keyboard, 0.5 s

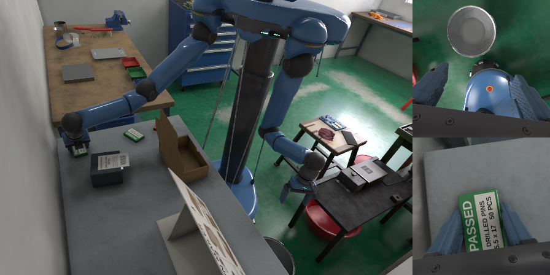R -480 804 824, -23 90 37, 85 0 52, 56. L 474 860 654, -5 100 -8, -100 -4 2, 94. Base. Camera 1621, 7 64 77, 99 -11 0

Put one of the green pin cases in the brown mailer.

R> r48 x10 L> r47 w1
